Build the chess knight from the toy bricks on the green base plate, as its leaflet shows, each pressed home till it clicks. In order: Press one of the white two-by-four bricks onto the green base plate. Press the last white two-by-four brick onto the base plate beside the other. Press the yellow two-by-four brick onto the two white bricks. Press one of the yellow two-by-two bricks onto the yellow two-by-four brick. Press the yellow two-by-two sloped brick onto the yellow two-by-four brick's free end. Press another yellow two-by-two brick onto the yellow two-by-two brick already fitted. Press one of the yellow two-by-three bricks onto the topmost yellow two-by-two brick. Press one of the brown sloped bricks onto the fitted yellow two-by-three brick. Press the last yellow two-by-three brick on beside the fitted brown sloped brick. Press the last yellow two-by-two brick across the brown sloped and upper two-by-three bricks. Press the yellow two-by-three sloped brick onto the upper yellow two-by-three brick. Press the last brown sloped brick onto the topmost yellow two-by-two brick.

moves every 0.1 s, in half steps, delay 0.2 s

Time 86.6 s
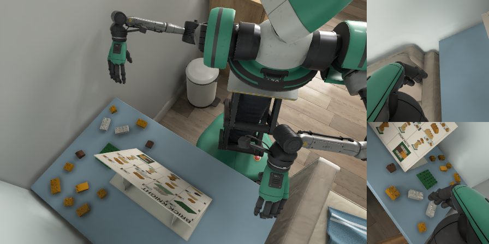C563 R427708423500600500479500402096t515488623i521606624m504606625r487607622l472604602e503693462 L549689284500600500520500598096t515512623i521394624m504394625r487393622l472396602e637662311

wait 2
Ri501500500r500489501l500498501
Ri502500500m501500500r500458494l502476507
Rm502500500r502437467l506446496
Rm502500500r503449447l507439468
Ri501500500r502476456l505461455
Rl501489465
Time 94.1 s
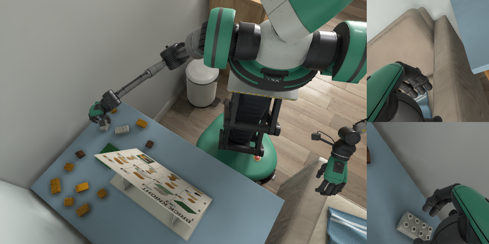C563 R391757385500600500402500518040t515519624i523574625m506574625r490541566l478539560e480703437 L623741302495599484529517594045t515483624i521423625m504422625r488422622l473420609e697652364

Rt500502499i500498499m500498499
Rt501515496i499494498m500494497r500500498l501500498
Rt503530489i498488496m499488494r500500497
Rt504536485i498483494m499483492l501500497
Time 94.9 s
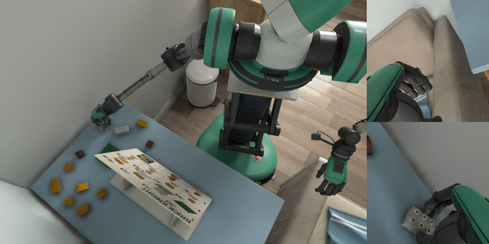C563 R391760385500600500402500518026t516527624i523567625m506567625r490540562l479539556e480704436 L623741302495599484529517594045t515483624i521423625m504422625r488422622l473420609e697652364

R508462483502488500500l500500498
R515466468500476502500
R522472452500464502500r500501497l500501498
R527480440500454500500
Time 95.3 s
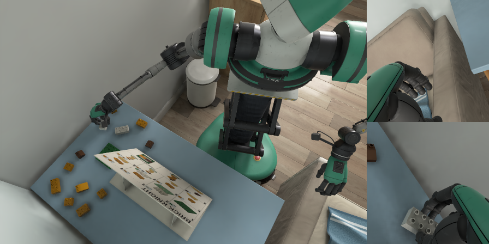C563 R393754382500600500400500509025t515527624i524567625m507567625r490540559l479539553e480702438 L623741302495599484529517594045t515483624i521423625m504422625r488422622l473420609e697652364

R531494429500446500500
R530508425500444500500e478480506
R521506421500442500500t504535485r500501499l500501499
R509500418500442498500
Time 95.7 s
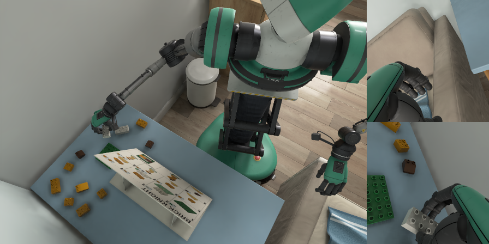C563 R399752367499600501404499472025t515527624i524567625m507567625r490541557l479540552e477699440 L623741302495599484529517594045t515483624i521423625m504422625r488422622l473420609e697652364

R501496418501444496500
R498494422498446498500r499501499l500501500
R496494430498450498500
R494496440498458500500
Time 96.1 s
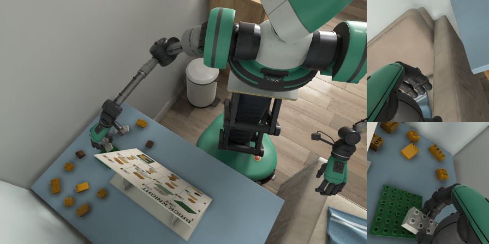C563 R400752350500600501424501436025t515527624i524567625m507567625r490542556l478541551e467693434 L623741302495599484529517594045t515483624i521423625m504422625r488422622l473420609e697652364

R491500453498468502500
R490504469498478502500
R493502484498488500500
hold
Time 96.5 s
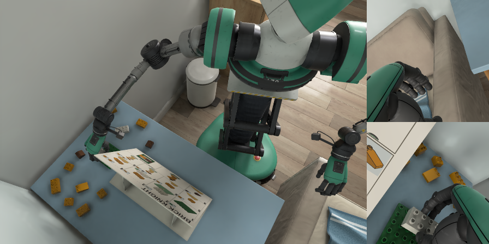C563 R399752340500600501442501419025t515527624i524567625m507567625r490543556l478542551e461689427 L623741302495599484529517594045t515483624i521423625m504422625r488422622l473420609e697652364

hold
hold
R500500500
R502504502498500502500
R504508509497500504500
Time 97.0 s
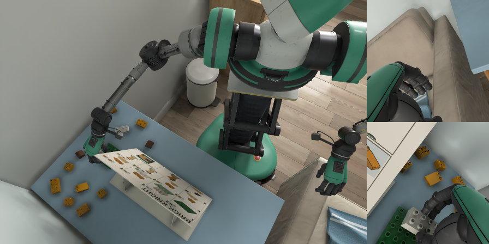C563 R399752340500600500444501417025t515527624i524567625m507567625r490543556l478542551e460689426 L623741302495599484529517594045t515483624i521423625m504422625r488422622l473420609e697652364

R506510511497502504500
R502512509
R502514502
R500516500
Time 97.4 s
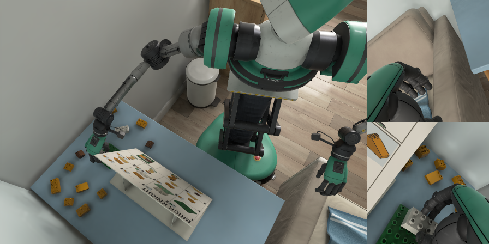C563 R399754341498600499443498418025t515527624i524567625m507567625r490543556l478542551e462690428 L623741302495599484529517594045t515483624i521423625m504422625r488422622l473420609e697652364

R500516500
R500512500
R500510500
R500512500
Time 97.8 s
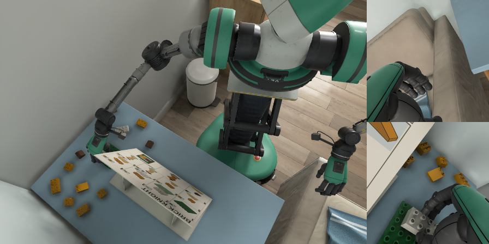C563 R399757341499600499443498418025t515527624i524567625m507567625r490543556l478542551e463691428 L623741302495599484529517594045t515483624i521423625m504422625r488422622l473420609e697652364

R500516500
R500522502
R500526502
R500532502
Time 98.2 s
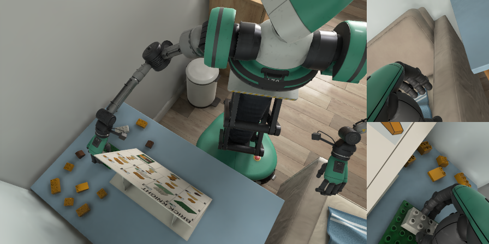C563 R399758341498600498443497418025t515527624i524567625m507567625r490543556l478542551e463692427 L623741303495598483529517594045t515483624i521423625m504422625r488422622l473420609e697652364

R500534502
hold
hold
R500514502t503528490i498487496m499487495
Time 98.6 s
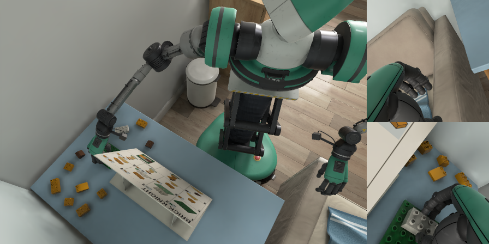C563 R399759341498600498443497418025t515526624i523566625m507566624r490543556l478542551e463692426 L623741303495598483529517594045t515483624i521423625m504422625r488422622l473420609e697652364

R500502500500500500500t501510498i499496499m500495499
R500500500t500499500i500501500m500500499
Rt500499500m500501500
Rt500499500i500502500m500502500
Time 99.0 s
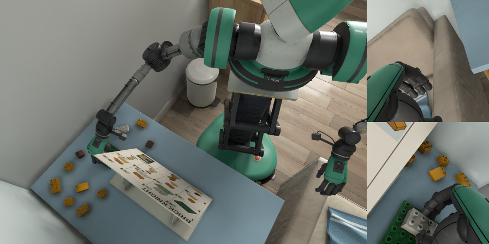C563 R399759341498600498443497418028t515524624i523567625m507567625r490543556l478542551e463692427 L623741302495599484529517594045t515483624i521423625m504422625r488422622l473420609e697652364

Rt500499500i500502500m500502500
Rt500494500i500506500m500506500r500499501l500499501
R500496500t500492500i500509500m500509500r501497503l500500503
R500478500t500494500i500507500m500507500r500498506l500499504
